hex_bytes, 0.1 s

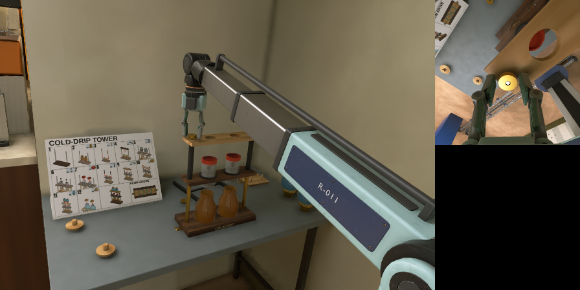R -59 303 1018, 0 100 0, 98 0 -22, 39. Camera 1433, 3 32 95, 100 -9 0

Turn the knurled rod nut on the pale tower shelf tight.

80180580180480199AFFF
